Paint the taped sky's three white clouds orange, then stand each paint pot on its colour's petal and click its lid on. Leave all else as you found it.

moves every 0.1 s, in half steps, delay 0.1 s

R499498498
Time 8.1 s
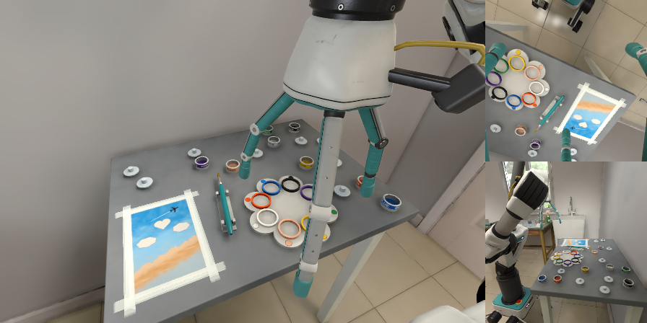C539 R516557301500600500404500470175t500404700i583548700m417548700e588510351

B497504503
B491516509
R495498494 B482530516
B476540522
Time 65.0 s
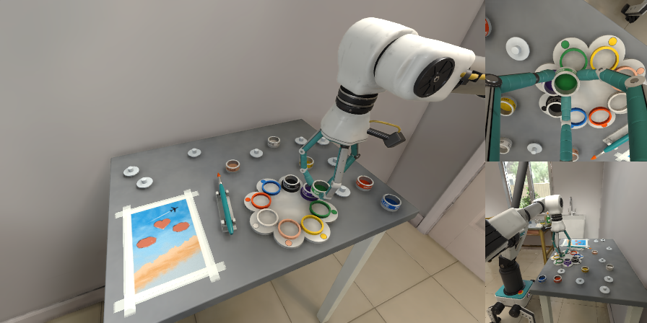C539 R544596347497600506408500462034t500476698i520512699m480512698e635541347

R501530483
R499514493
hold
hold
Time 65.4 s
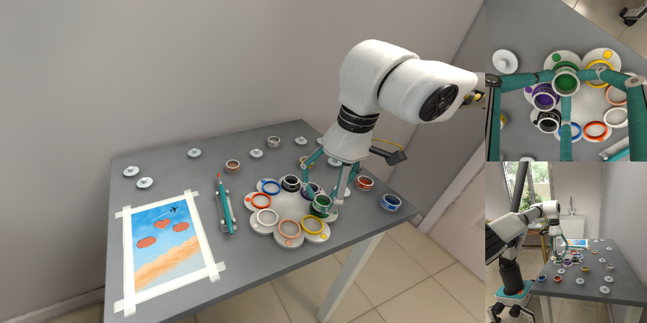C539 R545601344497600505408499462034t500476698i520512699m480512698e636543347

hold
hold
hold
R497498500
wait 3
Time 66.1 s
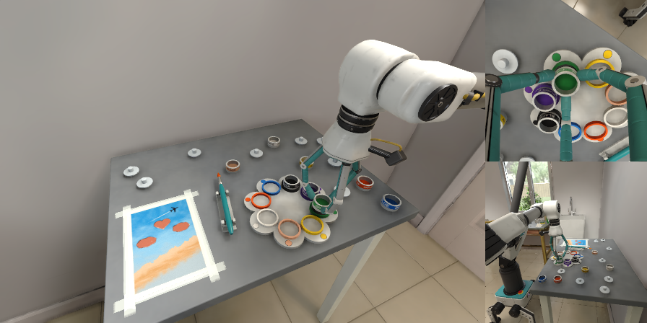C539 R544601344497600505408499462034t500476698i520512699m480512698e636544347

hold
R499502498
R499510498
R499514498
R499514498
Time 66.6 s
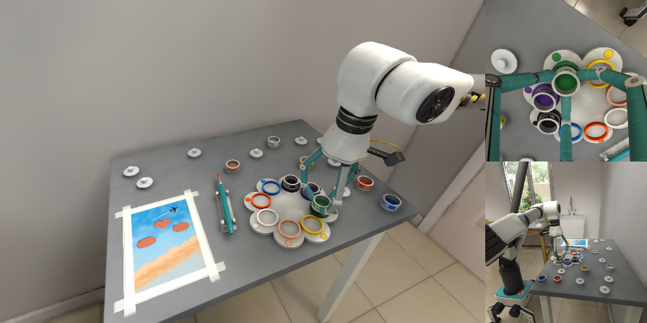C539 R544603344497600505408499461034t500476698i520512699m480512698e636544348

R500512497
R499510496
hold
hold
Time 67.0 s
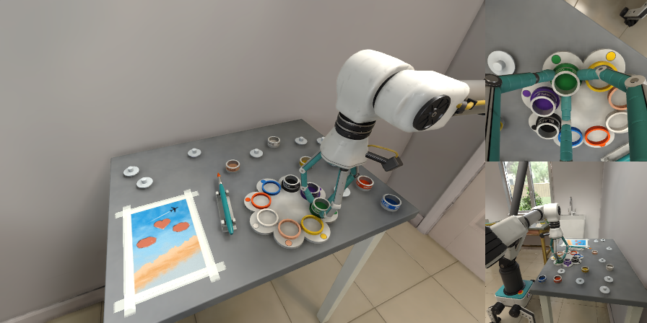C539 R544605344497600505408499462034t500476698i520511699m480512698e636545348

hold
Rt500505499i492495498m508496498
R499498498t500501500i500500501m501500500
R499496498t500499500i501500500m499500500
R499494498t500498500i501501500m499501500
R502480499t500498500i501501500m498501500
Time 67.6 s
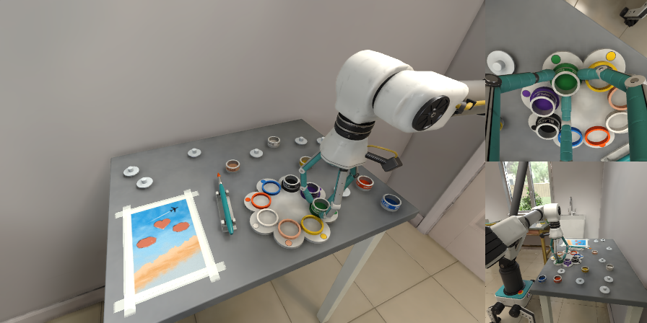C539 R544605344498600505408499461037t500475699i521512699m478513699e636545348

R507464502t500497500i502501500m498501500
R529446515t500491500i509505500m492504500
R555440532499500498500t500489501i511506500m491505501e546496470
R583454549496500498500m492505501
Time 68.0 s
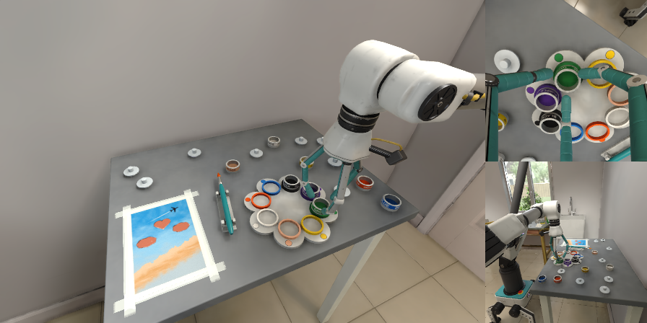C539 R546600345497600505408499462045t500471699i524514699m475514699e637544347

R604474563
R615492570495500497500m498501500
R617502570496500495500t500499500
R611514565496500495500
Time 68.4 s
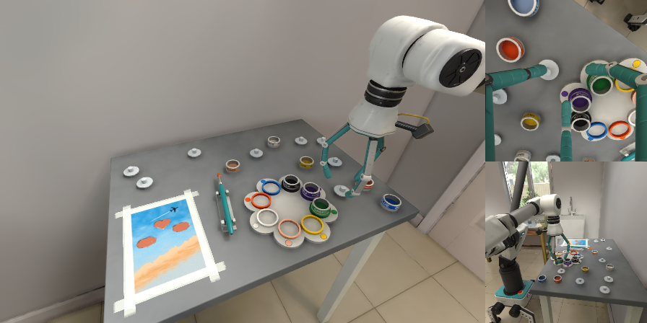C539 R564595356498600502408499461063t500462700i533519699m467519700e653550338

R597526556e558544460
R568538538e539534469
R538540522500500497500
R515528508
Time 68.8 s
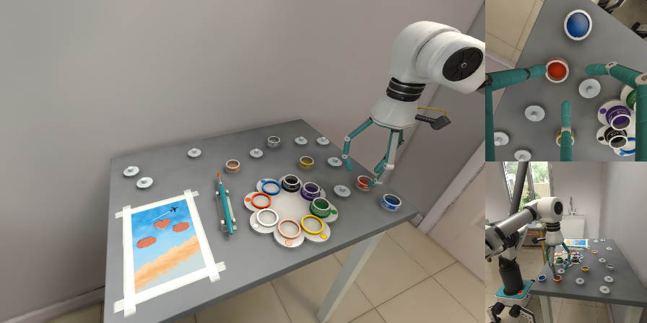C539 R578599365499600500408499462064t500462700i533519699m467519700e660556334

hold
hold
hold
hold
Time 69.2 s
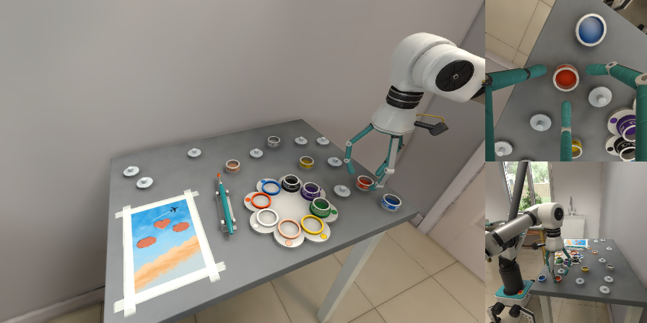C539 R581603366500600500408500461064t500462700i533519699m467519700e661557333

R497512497t500506500i495497500m505497500
R497524497t500511500i490495500m510494500
R500524497t500512500i490494500m510494500
R500514497t500506500i495497500m505497500
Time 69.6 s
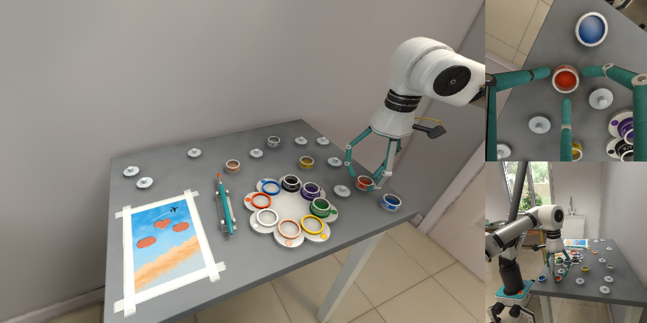C539 R580606366500600500408500461044t500472700i525514699m475514700e662558332

Rt500505499i494496499m506496499
Rt500502500i498499500m502499500
Rt500502499m502499499
R499496498t500507498i492496498m508495498
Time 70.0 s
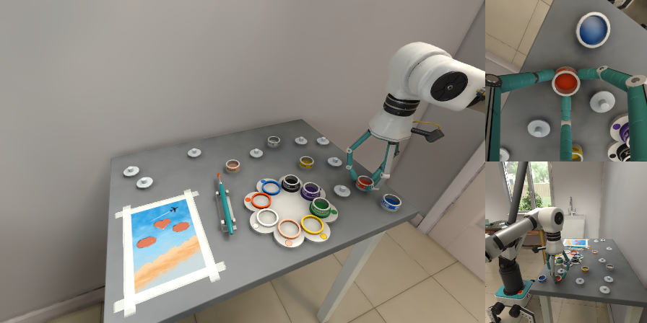C539 R581607366500600500408500461037t500475699i522513699m478513699e662559332

R497482497t500512496i485491495m515491495
R492466497t500509498i488493496m512493497
R471444491
R447432485
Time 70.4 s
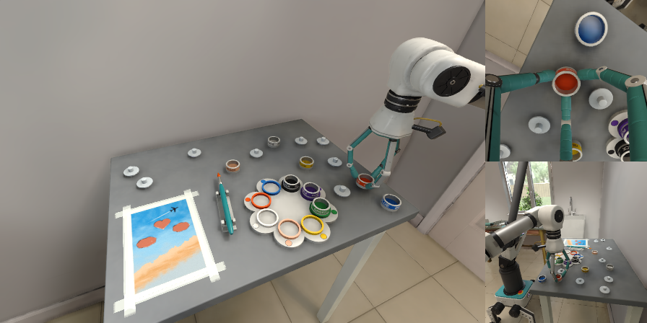C539 R580604366500600500408500461034t500477698i520512699m479512699e661558333

R413440480m512493496e439454546
R390456474t500509498i488493496e423448552
R376476471m513493496
R369486469i488492496
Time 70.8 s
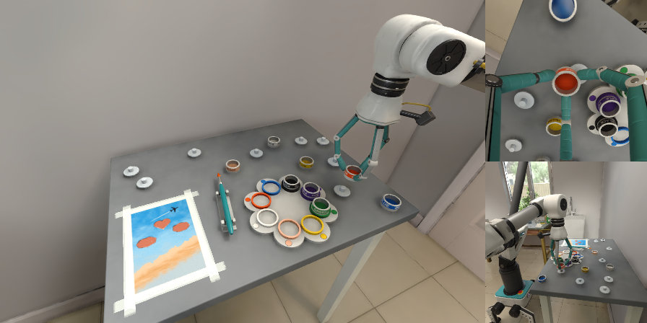C539 R566595363500600500408500461034t500477699i520512699m479512699e652551339

R369492469t500510498i487492496
R366494469m514492496e398468547
R366494469t500510497e390468541
R366494469i486492495m514492495e386472536
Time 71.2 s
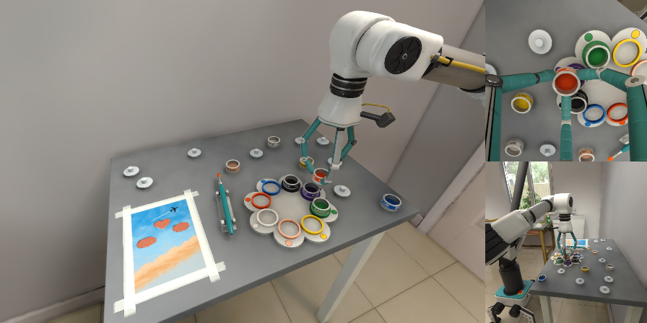C539 R541594358501600500408501461034t500477699i520512699m480512699e629542350

R369494469t500511497m515492495e383476531
R372498469e386482525
R381512471i485491495m515491495e392490520
R395528475m516491495e408502517
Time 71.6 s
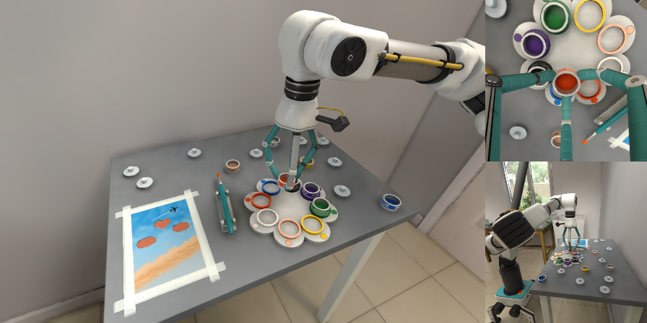C539 R520594353501600500408501461034t500477699i520512699m480512699e609537354

R428540481t500511497i484491495
R460540490
R485528495
hold
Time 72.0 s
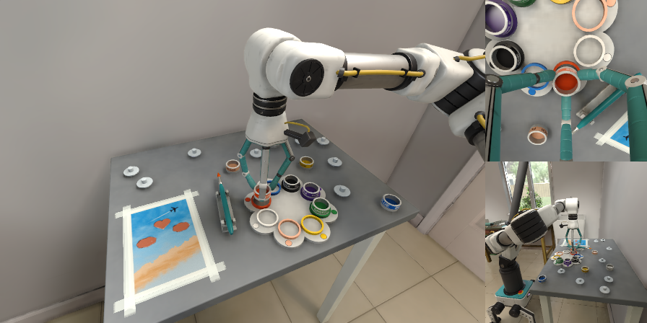C539 R510600351501600500408501461034t500477699i520512699m480512699e601539356

hold
hold
R500502497
R500508497
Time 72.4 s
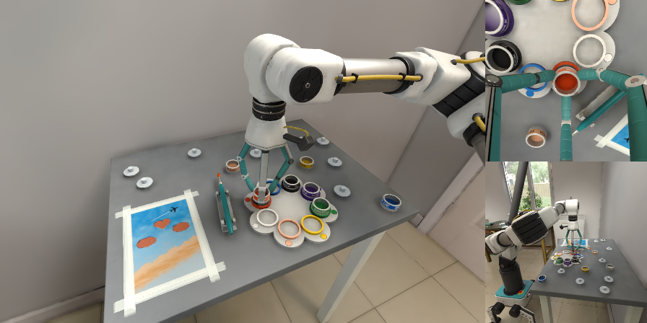C539 R510601351500600500408500461034t500477699i520512699m480512699e601539356

R500512497
R500512497
R499512498
R499510498
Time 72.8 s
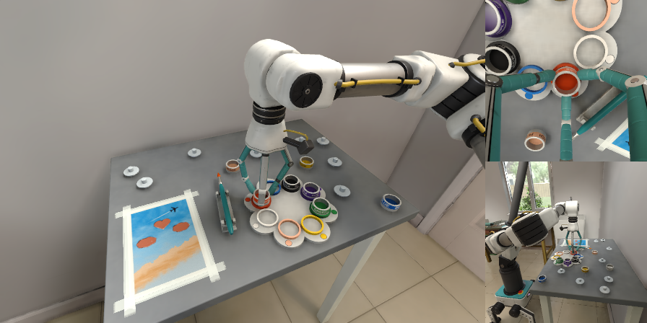C539 R510603351500600500408500461034t500477699i520512699m480512699e601540356

hold
hold
hold
Rt500509498i488493496m512493496
R500496497t500503499i496498499m504498499
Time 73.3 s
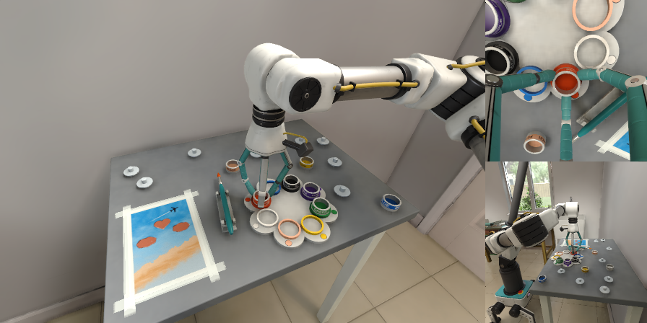C539 R510604351500600500408500461034t500477699i520512699m480512699e601541357

Rt500499500i501500500m499500500
R500492497t500499500i501501500m499501500
R499480498t500498500i502501500m499501500
R495466504t500498500i502501500m498501500
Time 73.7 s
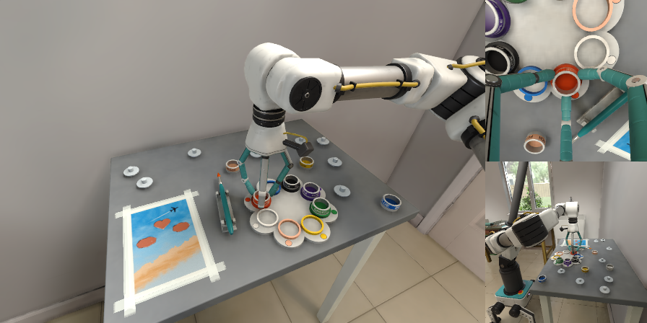C539 R510604351500600500408500461037t500476699i522513699m478513699e601541357

R484450522t500494500i505503500m495503500
R471444546t500489500i509505500m490505500e470484497
R457456575t500489500i509505500m491505500e455492500
R447476594e443500502
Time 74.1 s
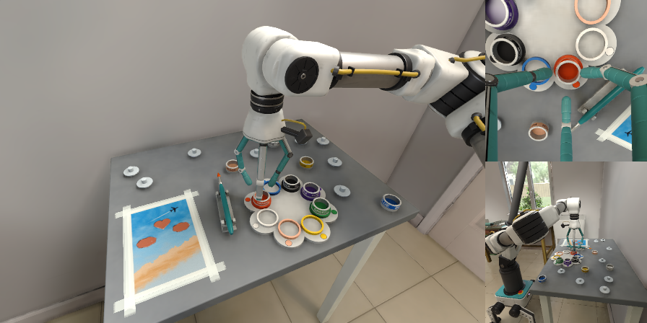C539 R508596356500600500408500461054t500466699i529517699m471517699e597538356

R441492605
R439502609
R442518601
R452532588
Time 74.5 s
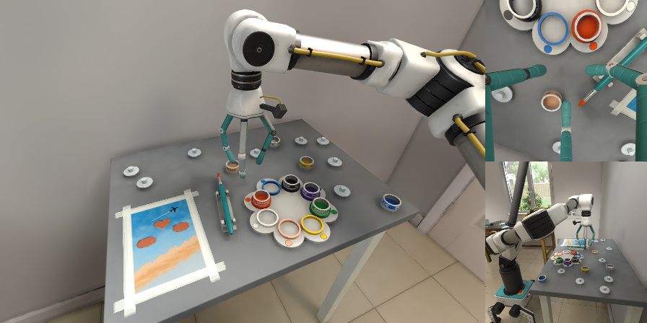C539 R499595371500600499408500461063t500462699i532519699m467519699e588539356

R468540560
R481538533e480524504
R492526512
hold
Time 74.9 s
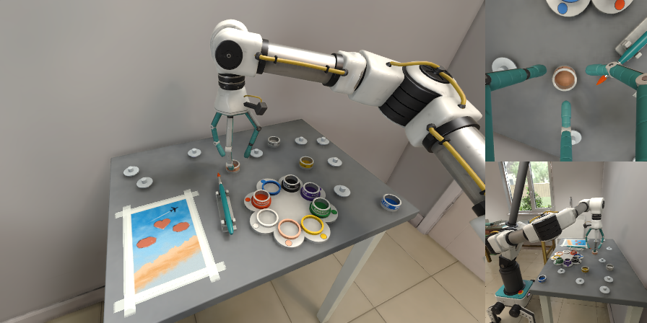C539 R493602384500600499408500461063t500462699i533519699m467519699e579544357

hold
hold
hold
R499512496t500502501i498499501m502499501
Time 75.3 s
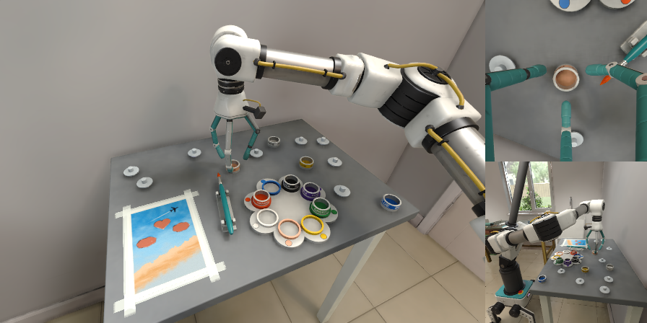C539 R492603384500600500408500461063t500462699i533519699m467519699e580544357

R499524496t500507501i493496501m507496501
R500526497t500511500i490494500m510494500
R499514498t500512500i489493500m511493500
Rt500503500i496497499m504497499
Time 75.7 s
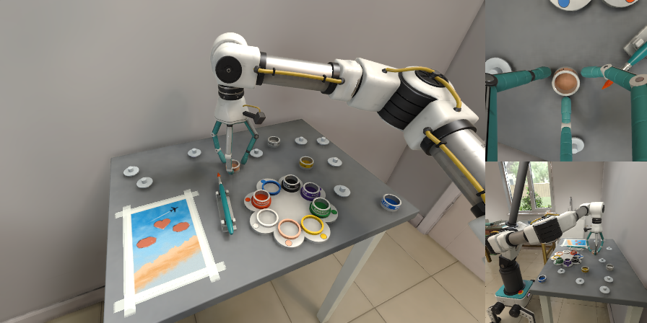C539 R492607384500600500408500461041t500473699i523514700m477513700e580546358

Rt500507498i491495497m509495497
Rt500504500i499500500m501500500
R500496497t500505499i494497499m506497499
R500482494t500509498i488492497m513493497
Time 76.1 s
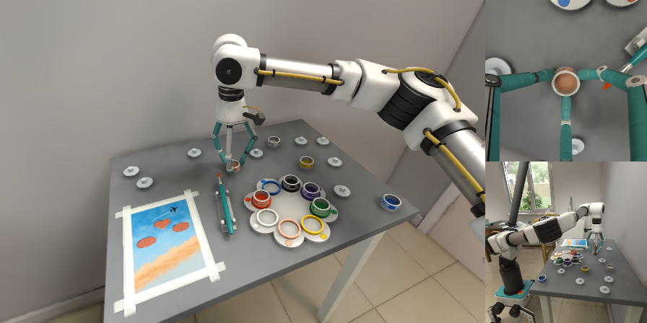C539 R492607384500600500408500461036t500476699i521513699m479513700e580546358

R502466490t500513496i481488493m519488493
R513444473
R527432449i482490494e530466492
R546440419i483490494m518490494e557464492
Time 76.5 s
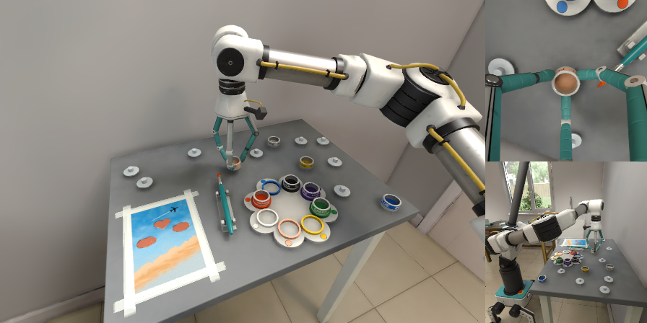C539 R494600381500600500408500461034t500476699i520511699m480511699e582543357

R558460399e573474495
R564478385e580486497
R567488382e575488495
R569492381e576488492
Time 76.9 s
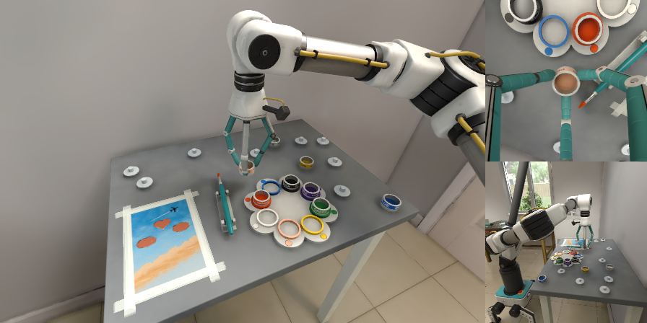C539 R503595366500600501408500461034t500476699i520512699m480511699e592539356

R567492380e569488490
R569492378e567488489
R567496380e562490488
R562510389e553492488
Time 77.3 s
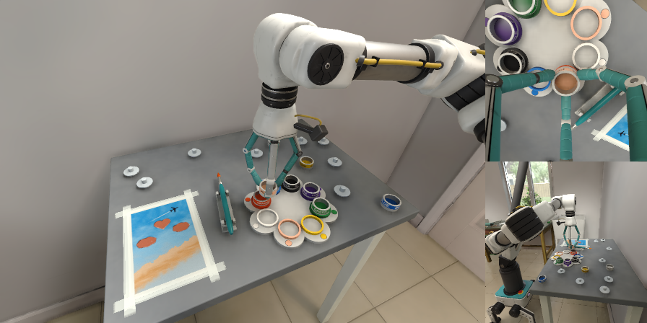C539 R516594344499600501408500461034t500476699i520512699m480511699e606535354

R555526402
R537538433
R521540460
R508528482
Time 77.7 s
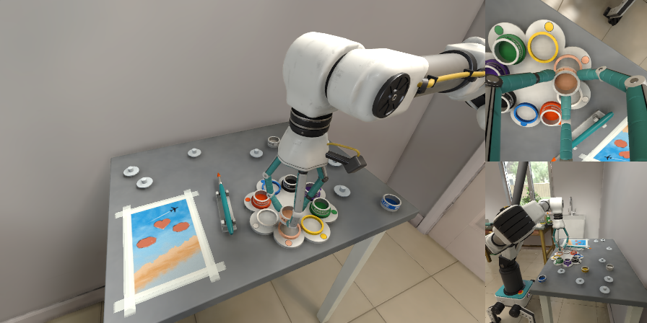C539 R523598331500600501408500461034t500476699i520512699m480511699e611534353

hold
hold
hold
R497504500
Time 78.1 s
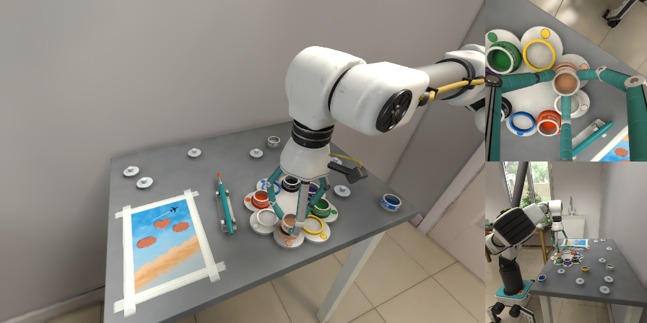C539 R524601330500600500408500461034t500476699i520512699m480511699e612536353

R497508500
R497512500
R497514497
R497512497
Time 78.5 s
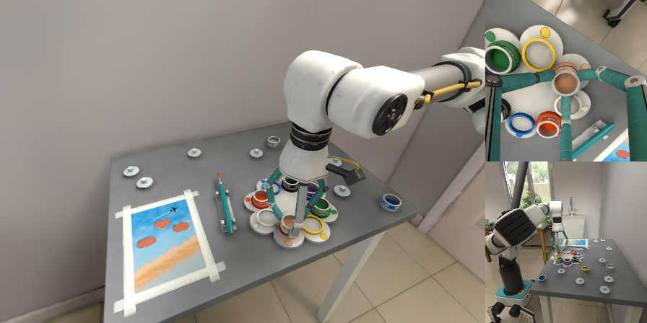C539 R524603330500600500408500461034t500476699i520512699m480511699e612537354

R497510497
hold
R500502497
hold
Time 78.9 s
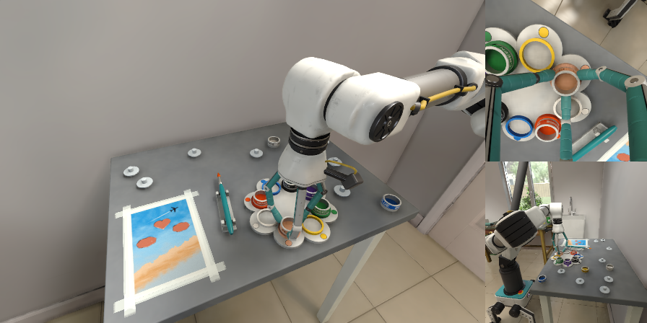C539 R524605330500600500408500461033t500476699i520512699m480511699e612538354

hold
R500498497t500509498i487493496m514493496
Rt500503499i495498499m505497499
R499496498t500499500i501500500m499500500
R499492498t500498500i501500500m499500500
R500480500t500498500i502500500m499501500
R501464504t500498500i502501500m498501500
R508446525t500495500i505503500m495503500
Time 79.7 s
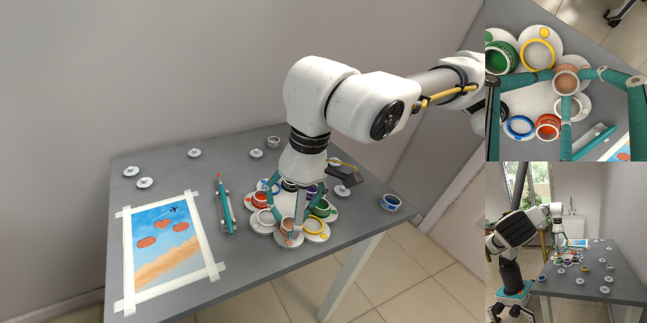C539 R524604330500600500408500461038t500474699i522513699m478513700e612538354

R519438549500502500500t500489500i510506500m490506500e532490488
R534450582500506500500t500490500i509506500m491505500
R544468605500510500500
R548488618500512500500i503501500
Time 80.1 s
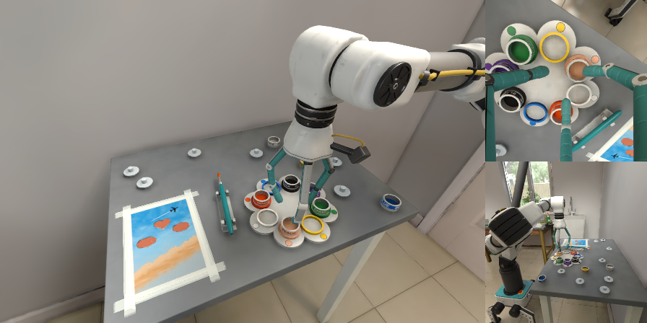C539 R528594340500600500407500463060t500463699i531519699m469518700e618537352

R549498622502512499500i501500500m499501500
R550502624502512499500t500499500e538532498
R550502624502512499500e533528498
R550502624502512499500e526524499
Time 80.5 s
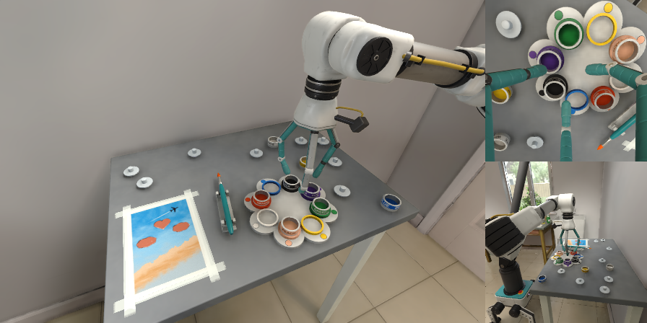C539 R536594361500600499405500470063t500462699i533519699m467519700e625542352

R547504621503512500500
R545518612503510500500
R539532596503508500500
R528542566502506499500
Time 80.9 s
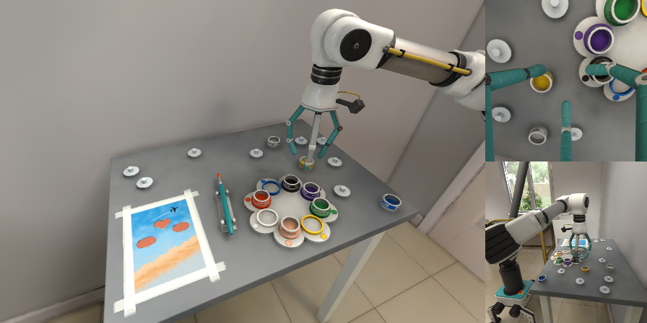C539 R543595379499600499403499475063t500462699i533519699m467519700e628545352

R515542535
R505528512
R500512503503500500500
R499502498
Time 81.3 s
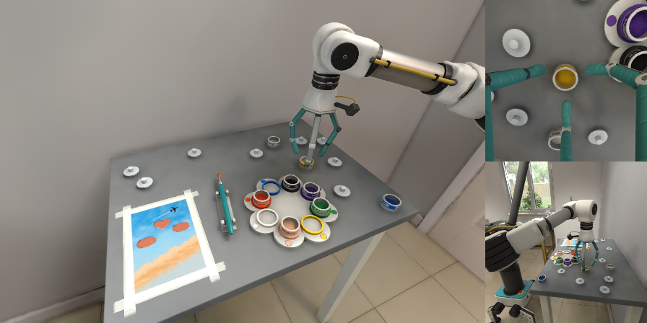C539 R547602388500600499402500478063t500462699i533519699m467519700e629550353

hold
hold
R497512497t500502500i498499500m502498500
R497524497t500508500i493496500m507496500
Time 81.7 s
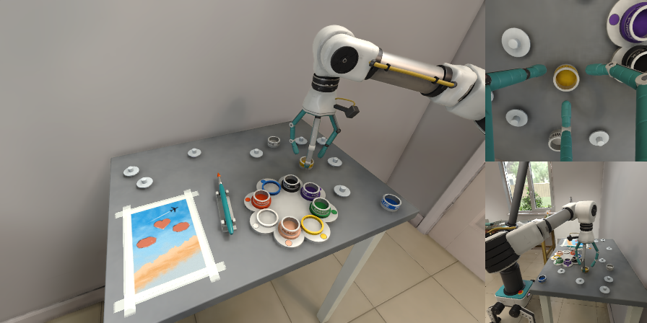C539 R547603388500600500403500478063t500462699i533519699m467519700e629550353

R500526497t500511500i490494500m510494500
Rt500511500i490494500m511494500
Rt500500501i499499500m502499500
Rt500505499i493496498m507496498
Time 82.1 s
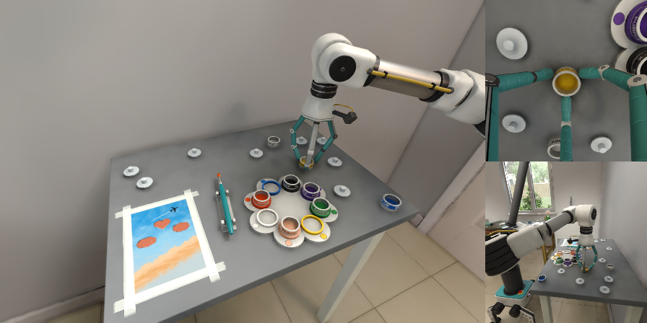C539 R547607388500600500403500478039t500474699i523513699m478513700e630552353

R497498497t500510497i487493496m513492496
R497496497t500516496i482490495m518489494e497496500
R499482496i484491495
R498466491m516491495
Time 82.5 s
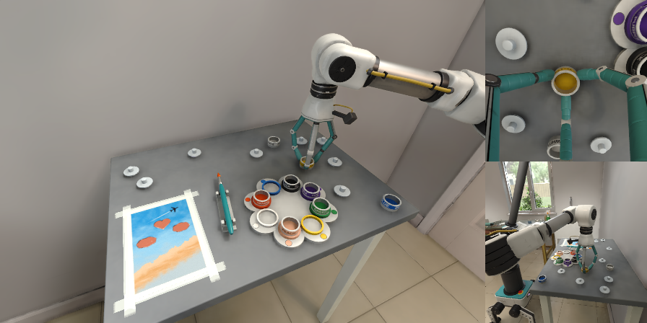C539 R546607388500600500403500478034t500476698i520512698m480511699e630552353

R495444476
R490430455
R487432424t500511497
R483446398e507466486
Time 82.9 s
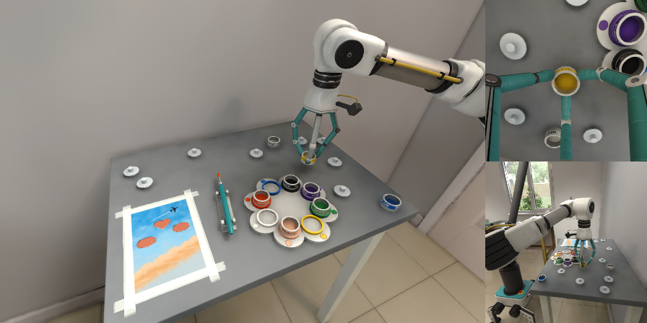C539 R545597382500600500403500478034t500476698i520512698m480511699e629547351

R479468382
R477480374
R476488369
R477492368
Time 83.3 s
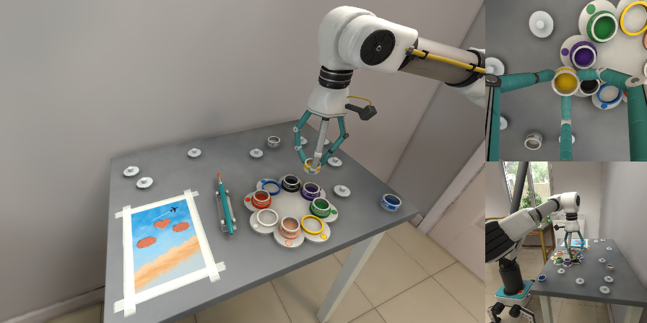C539 R542593362500600501403500478034t500476698i520512698m480511699e630542349

R477494368e490474495
R479500372e488474495
R479518385e484484500
R482538404e486496505
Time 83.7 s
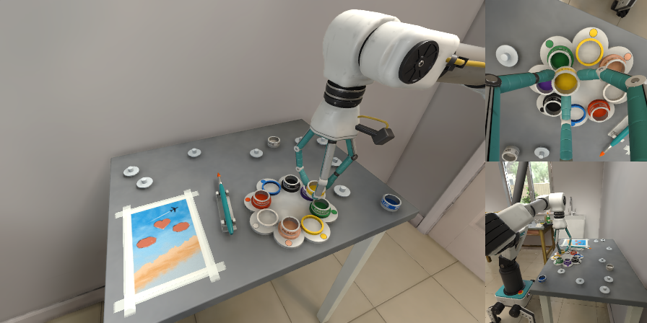C539 R538593341500600501403500478034t500476698i520512698m480511699e628537348

R490548437
R495546464
R497528484
hold
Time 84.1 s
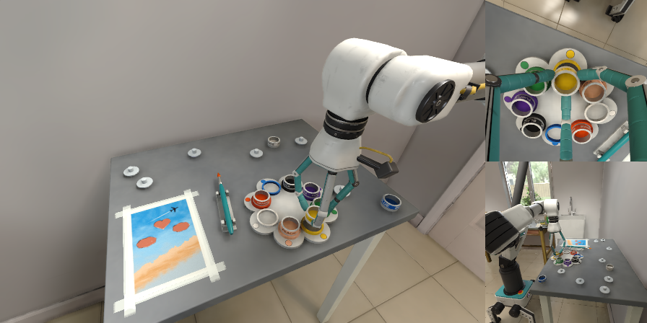C539 R537601333500600500403500478034t500476698i520512698m480511699e626538349

R497502497
Ri484490495m517492495
hold
hold
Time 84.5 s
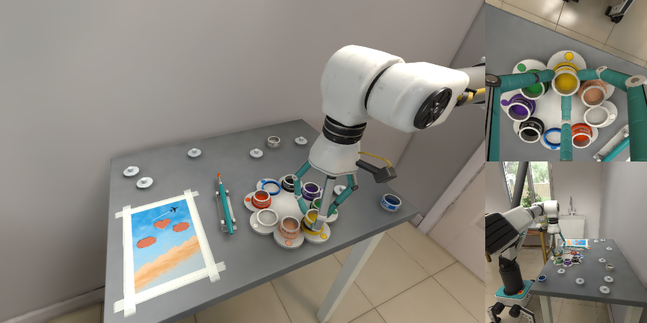C539 R537601333500600500403500478034t500476698i520511699m481512699e626538350

R499502498
R497508500
R499512498
R499514498
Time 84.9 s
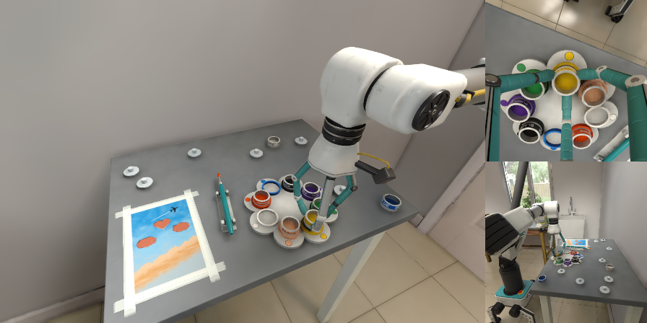C539 R537603333500600500403500478034t500476698i521511699m481512699e626539350

R500512497i483491494m515490494
R499510498
hold
hold
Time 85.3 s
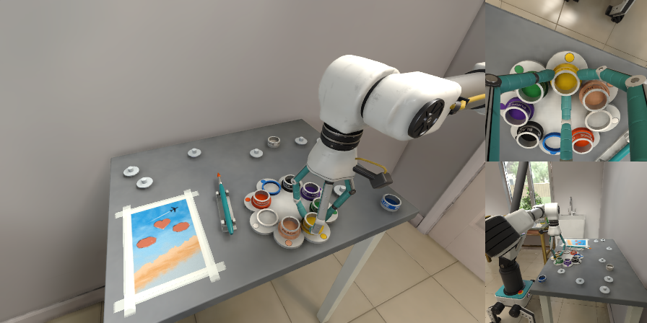C539 R537605333500600500403500478033t500476698i520511698m481511698e626540350

hold
Rt500508498i487494496m512494496
R499496496t500503499i496498499m504498499
Rt500499500i501500500m499500500
R500492497t500499500i501500500m499500500
R502478499t500498500i502501500m499501500
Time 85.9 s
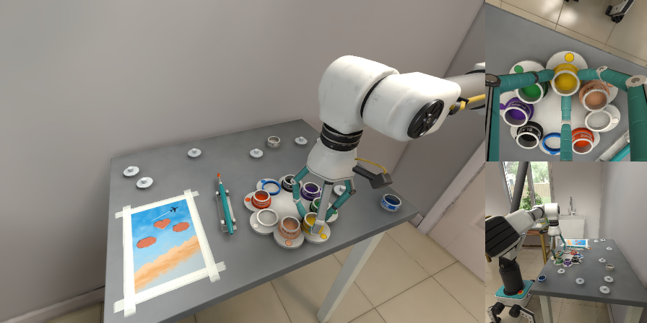C539 R537605333500600500403500478036t500475698i521512699m479512699e626540350

R508462501t500498500i502501500m498501500
R531444508t500494500i505503500m494504500
R561438515500496500500t500489501i510506501m489506501e564496467
R596452528502492499500
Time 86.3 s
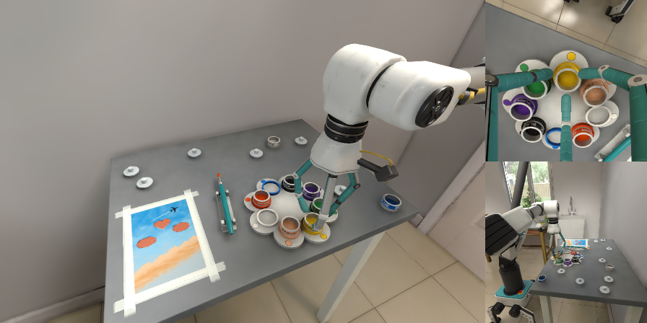C539 R540598334500600500403500478046t500470699i525514699m475515699e631538348

R617472533500488500500
R631490537499486498500t500498500m498501500
R635500539499486498500i501501500m499501500e617564437
R636502537500486497500e611562429
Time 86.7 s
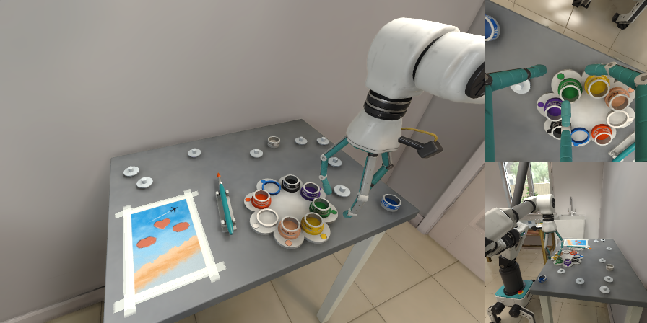C539 R559594340499600500404499471062t500462699i532518700m468519700e650546339

R634504537502486499500
R625516534502486499500
R610530531502488499500
R577540521
